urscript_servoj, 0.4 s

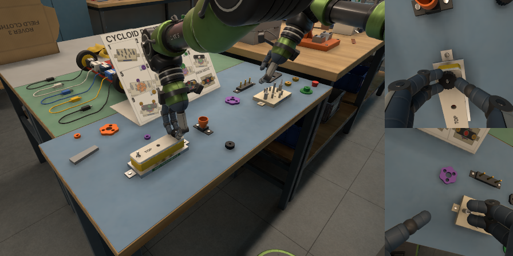R joints 31 -18 109 33 -95 37, 392 -317 131, 45 -13 -88, 21 -95 25, 49, tips 0 -34 131, 12 33 132, -12 33 132. L joints -25 28 43 0 -108 -1, 501 21 60, 5 -3 -100, -89 44 -6, 16, tips 0 17 143, 12 -17 146, -12 -14 145. Torso joints 826. Base. Camera 151 449 449, 47 -68 -56, -83 -56 0
servoj([0.5333, -0.3207, 1.9049, 0.5742, -1.6568, 0.6480]) # right
rq_move(155) # right
set_thumb([0.000, -0.034, 0.131]) # right
set_index([0.012, 0.033, 0.132]) # right
set_middle([-0.012, 0.033, 0.132]) # right
servoj([-0.4448, 0.4926, 0.7469, -0.0059, -1.8768, -0.0159]) # left
rq_move(224) # left
set_thumb([0.000, 0.017, 0.143]) # left
set_index([0.012, -0.017, 0.146]) # left
set_middle([-0.012, -0.014, 0.145]) # left
set_torso([0.826])
set_base([0.000, 0.000, 0.0000])

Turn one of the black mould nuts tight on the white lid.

servoj([0.5361, -0.3224, 1.9065, 0.5750, -1.6580, 0.6454]) # right
set_thumb([0.000, -0.033, 0.130]) # right
servoj([-0.5386, 0.4226, 0.8625, -0.4510, -1.7654, -0.7524]) # left
rq_move(253) # left
set_thumb([0.000, -0.019, 0.121]) # left
set_index([0.012, 0.014, 0.130]) # left
set_middle([-0.012, 0.013, 0.130]) # left
set_base([0.000, 0.000, -0.0004])
